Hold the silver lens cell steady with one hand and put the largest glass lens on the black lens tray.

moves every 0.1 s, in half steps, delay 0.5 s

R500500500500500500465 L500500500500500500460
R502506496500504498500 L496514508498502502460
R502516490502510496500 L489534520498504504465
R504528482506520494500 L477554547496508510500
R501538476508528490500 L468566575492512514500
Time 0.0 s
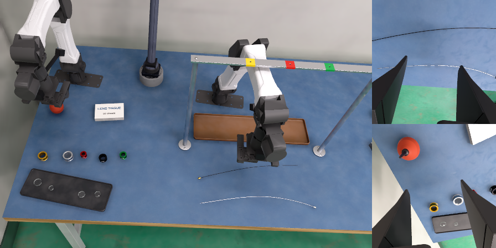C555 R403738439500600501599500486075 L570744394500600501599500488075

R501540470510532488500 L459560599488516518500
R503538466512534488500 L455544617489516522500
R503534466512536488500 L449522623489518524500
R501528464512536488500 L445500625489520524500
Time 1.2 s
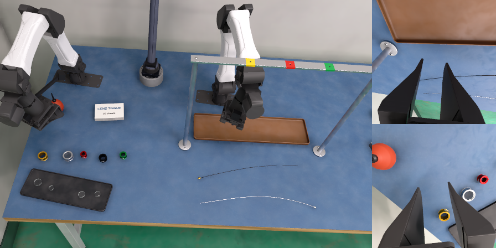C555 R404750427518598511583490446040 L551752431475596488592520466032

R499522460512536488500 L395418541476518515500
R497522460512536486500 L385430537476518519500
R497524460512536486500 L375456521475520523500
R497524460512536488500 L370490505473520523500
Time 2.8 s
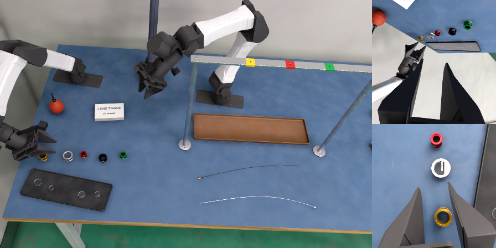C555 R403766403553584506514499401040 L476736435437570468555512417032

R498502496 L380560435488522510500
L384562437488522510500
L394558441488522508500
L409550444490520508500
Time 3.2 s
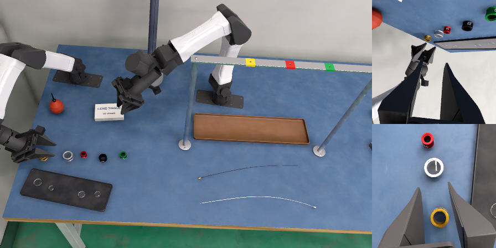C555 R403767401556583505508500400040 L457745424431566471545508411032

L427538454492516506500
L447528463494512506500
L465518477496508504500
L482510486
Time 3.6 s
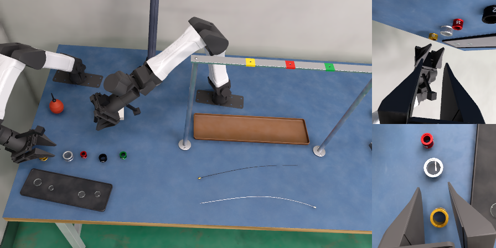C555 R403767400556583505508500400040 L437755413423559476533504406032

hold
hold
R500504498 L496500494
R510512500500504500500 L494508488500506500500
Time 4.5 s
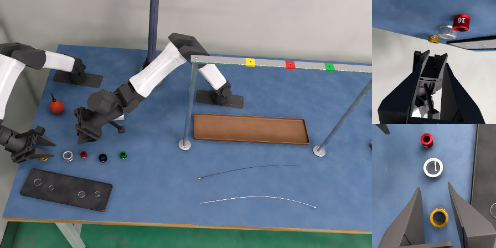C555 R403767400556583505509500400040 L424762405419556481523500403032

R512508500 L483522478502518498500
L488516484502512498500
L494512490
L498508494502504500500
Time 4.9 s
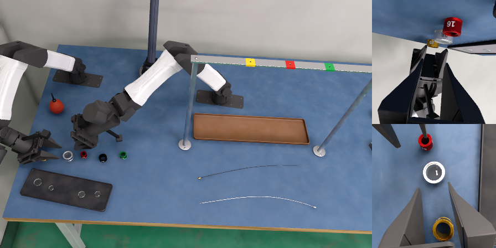C555 R407773401556583503504501400040 L421766401418556491512502401032

hold
L500504498
R504498498
R508502496498498500500 L494508500500500498500
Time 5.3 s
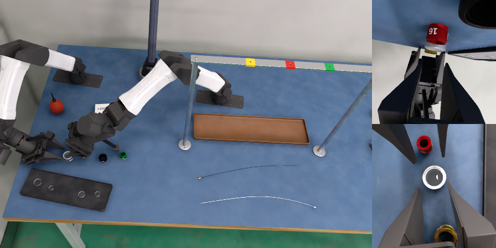C555 R409775401556583502502501400040 L418769397418557500502503400032

R512508494498496500500 L486510506500498498500
R512510498 L486512502
R510512502502500498500 L488510504
hold
L494504502
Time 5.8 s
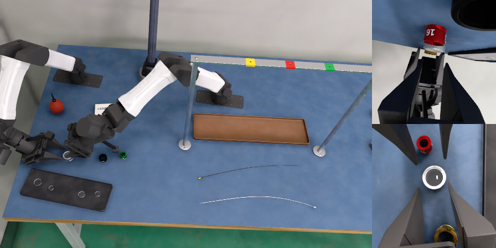C555 R409775401556583502502501400040 L418769397418557501501503400032

hold
hold
R502504502502500500497 L494506506500502498500
R500500502500500500496 L490510508
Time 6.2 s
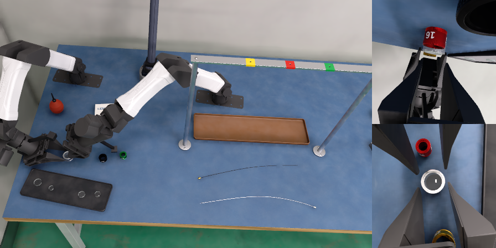C555 R411775401556583502504500400040 L416771398418558500502503400032

L490510508
R502500502500500500497 L492512504
L494510502
R502500500500500500497
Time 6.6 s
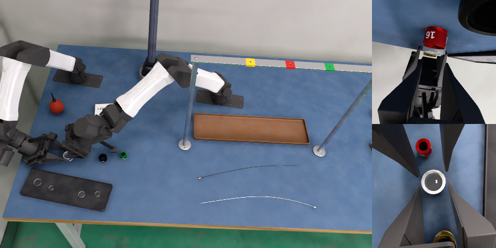C555 R411776401556583502503500400038 L416770398418557500502503400032

L496506502
hold
hold
hold
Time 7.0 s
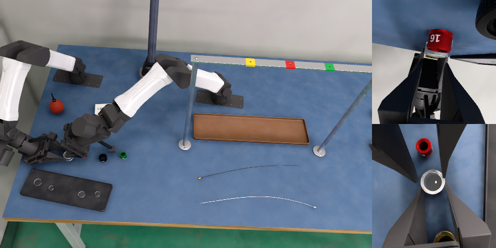C555 R410776401556583502503500400033 L414771399418558501501503400032

L496506502
L492508502500500500500
L492510502
L494512500
L498516500
L502518502502498498500
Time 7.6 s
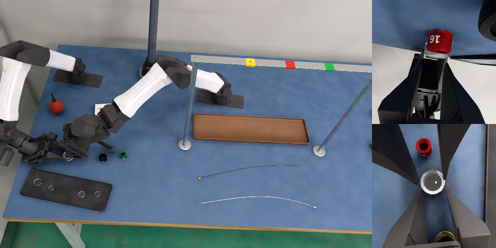C555 R411776401556583502503501400032 L414772399418558501501502400032

hold
hold
L502516502500500498497
hold
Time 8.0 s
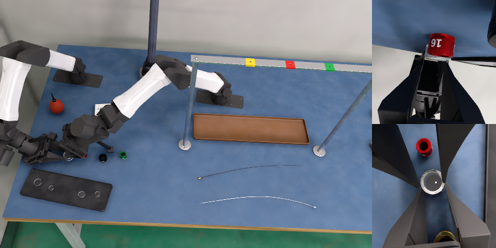C555 R411776401556583502503501400032 L413773399418558501501503400032

hold
L504516504502498496497
hold
hold
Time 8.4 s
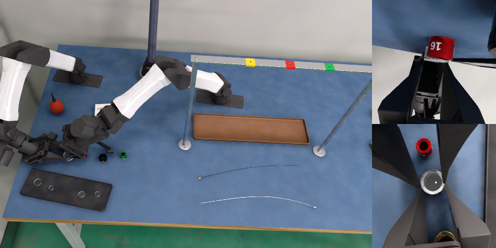C555 R411776401556583502503501400032 L413773399418558501501503400032

hold
hold
hold
hold
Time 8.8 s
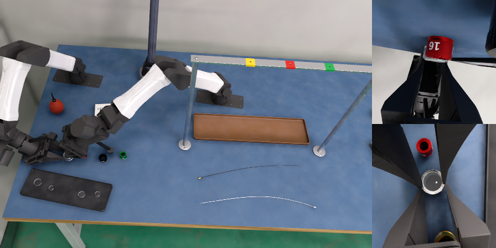C555 R411776401556583502503501400032 L413773399418557500502502400027

L504510504502500498500
L500496504
L498486506500502498500
L502478500500500500500
L510474500
L520470503500502500500
L526470505
hold
L512488500
hold
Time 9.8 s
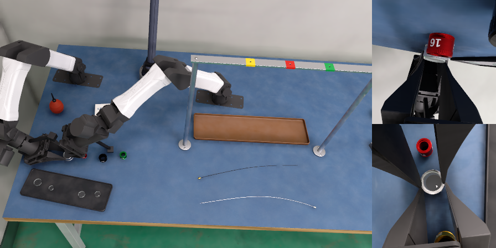C555 R411776401556583502503501400032 L413772398418558500502502400027

hold
L512496492500492500500
L518492484500484498500
L523490475500472498500
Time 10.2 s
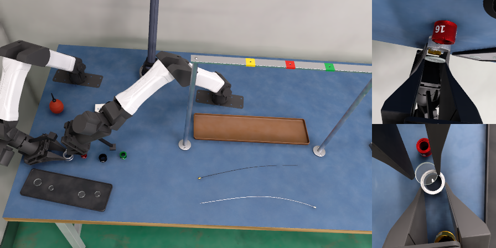C555 R411776401556583502503501400032 L416768399418557501501502400027

L525488471500464498500
L525488471500460498500
L521490471500458498500
L521492467498458498500
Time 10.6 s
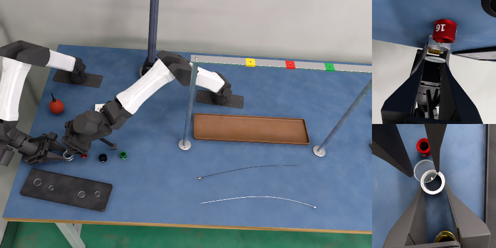C555 R411776401556583502503501400032 L416768399418558500502502400027

L521494467498456498500
L519496469500458496500
L517496472500458496500
L515494472500458496500
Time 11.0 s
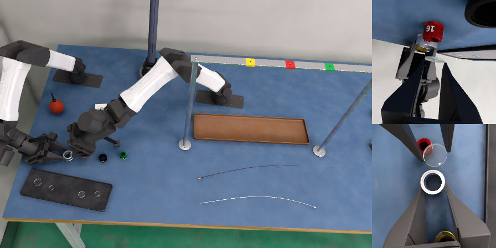C555 R411776401556583502503501400032 L421768395421560486520503402027

L513492468500458498500
L511492466500458498500
L511498466500458498500
L511508470500456496500
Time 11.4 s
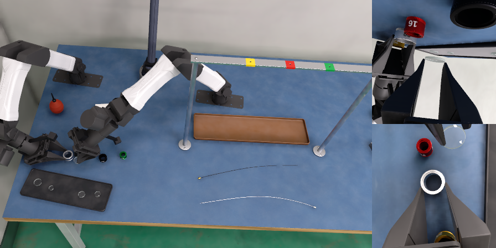C555 R411776401556583502503501400032 L425768389429561466544502410027

L511514470502456494500
L509516468502458494500
L507514464502460496500
L499518456500468498500
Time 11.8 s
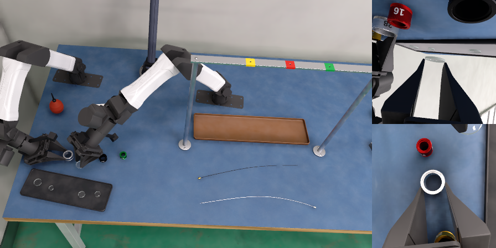C555 R411776401556583502503501400032 L427767384440563450565501424027

L491524454500478498500
L483528460500488498500
L485526470
L489518480500496500500
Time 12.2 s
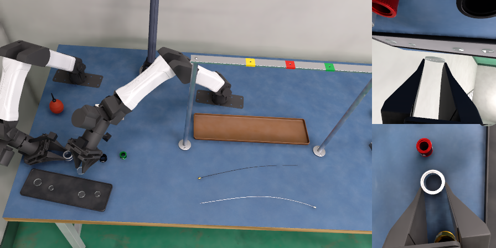C555 R411776401556583502503501400032 L429768379457564437582499443027

hold
hold
hold
L506516494502498498500
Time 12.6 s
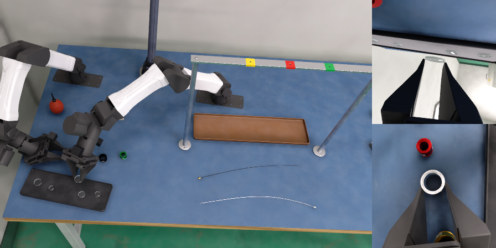C555 R411776401556583502503501400032 L428771371467565431590498456027

L508526494
L508532496502496496500
L506534498
L506530496502498498500
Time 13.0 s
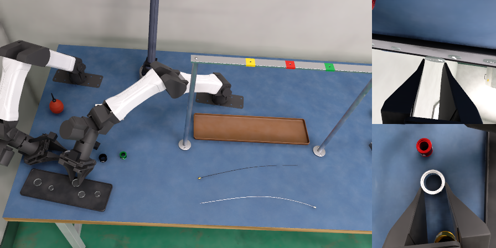C555 R411776401556583502503501400032 L427773370468565431590498456027

L502524498
hold
hold
hold
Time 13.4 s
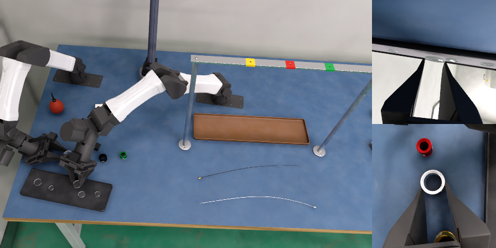C555 R411776401556583502503501400032 L427775369469565431590498457027

L506524502504500496507
hold
hold
hold
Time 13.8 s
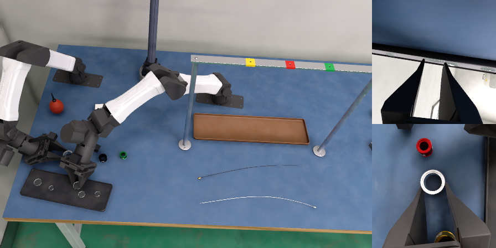C555 R411776401556583502503501400032 L427776369469565431590498457027

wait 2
L506512504502500498500
L506494506
L508472508502498500500
L506446512500498502500
L502436510
hold
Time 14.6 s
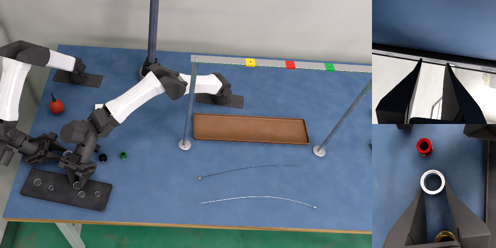C555 R411776401556583502503501400032 L427776369469565431590498457034

L496466504
hold
hold
R500500498500500500508 L500478508
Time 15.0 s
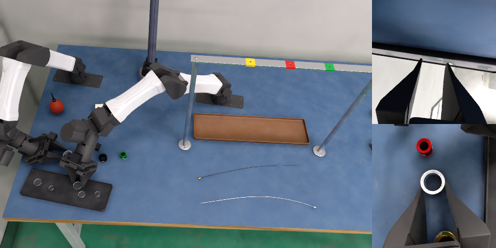C555 R411776401556583502503501400032 L427775370469566431590498457034

L504470514500500500500
L507462520
R498496498 L509458522
R492484498 L511454522
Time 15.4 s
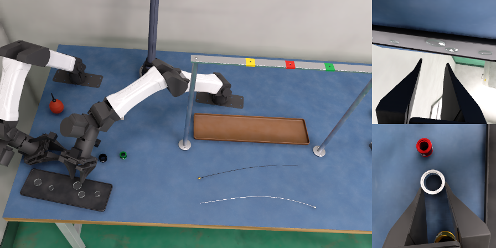C555 R411776401556583502503501400032 L428769371469565431591498458034

R486466498498498502500 L513454522
R476440499 L510460518
R470418499 L510468516
R470412497
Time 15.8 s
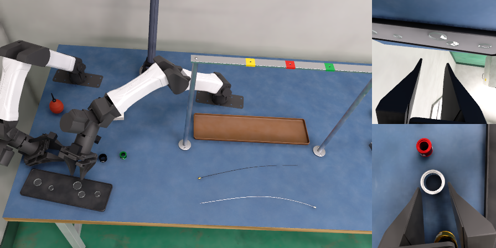C555 R410776401556583502503501400040 L428765373469565431590498457034

R476424499 L504488506
R484450498500500500500
hold
hold
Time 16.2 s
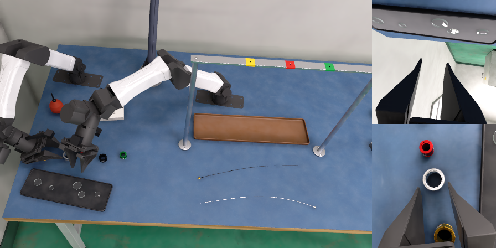C555 R408770401556583503504501400040 L430758376469565431591498458034

hold
hold
hold
hold
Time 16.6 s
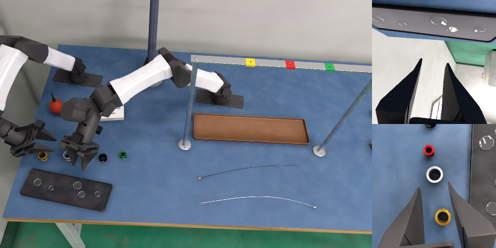C555 R405759401556583502504501400040 L430758377469566431590498457034

hold
hold
hold
hold
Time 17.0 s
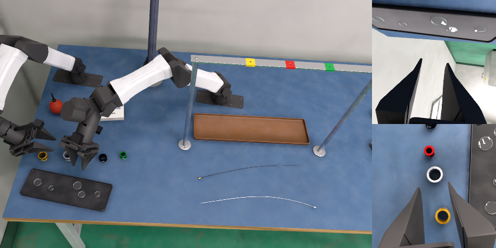C555 R405758401556583502504501400040 L430758377469566431590498457034

hold
hold
hold
hold
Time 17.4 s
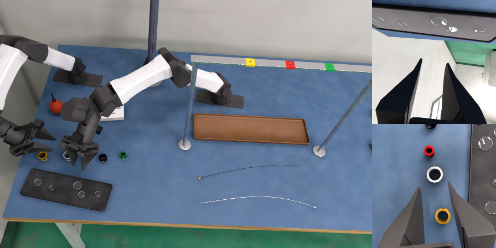C555 R405758401556583502504501400040 L430758377469566431590498457034

done
